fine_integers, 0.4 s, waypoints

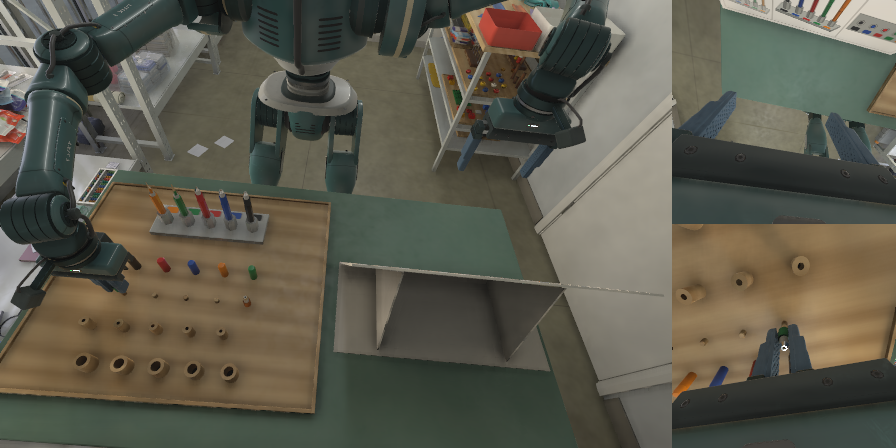R 612 -280 848, -1 0 -100, 1 -100 0, 13. L 393 396 1043, 0 0 -100, 0 -100 0, 110. Base. Camera 842 98 1420, -60 3 -80, -7 99 9
61194,-27991,84772,31381,231,-127,1268,39320,39619,104315,31415,6,1,11000,0,0,0

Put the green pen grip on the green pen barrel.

60265,-27628,94078,31390,219,-120,0,39312,39624,104319,31416,6,3,11000,-3,-7,1
